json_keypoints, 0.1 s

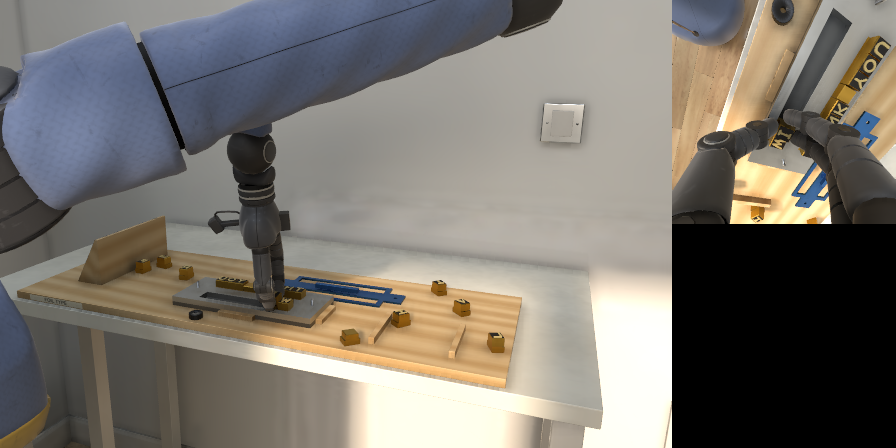R 597 -187 60, 17 0 -99, 87 46 15, 10, tips 0 -19 177, 15 8 177, -15 19 179. Base. Camera -232 -723 447, 87 42 -26, 44 -90 1
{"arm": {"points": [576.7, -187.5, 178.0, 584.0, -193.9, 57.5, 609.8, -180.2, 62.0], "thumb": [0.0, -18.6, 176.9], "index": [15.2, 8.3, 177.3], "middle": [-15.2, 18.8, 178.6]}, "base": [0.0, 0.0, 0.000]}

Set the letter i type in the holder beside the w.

{"arm": {"points": [583.4, -187.3, 177.5, 588.5, -191.9, 57.3, 606.1, -182.6, 59.4], "thumb": [0.0, -13.8, 175.3], "index": [15.2, 8.4, 177.9], "middle": [-15.2, 11.8, 176.1]}}
